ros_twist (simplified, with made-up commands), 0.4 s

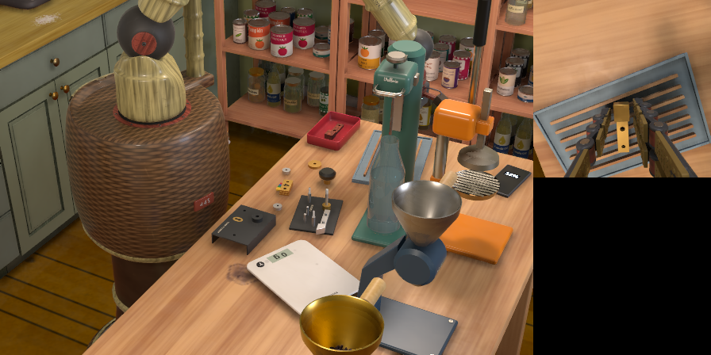R 452 446 39, 0 0 -100, 12 -99 0, 33. Camera 1482 -1096 1116, -59 61 -53, 72 70 -1

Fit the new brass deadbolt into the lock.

twist: {linear: {x: 0.000, y: 0.000, z: -0.002}, angular: {x: 0.01, y: -0.01, z: 0.00}}
gripper: {position: 0.014}
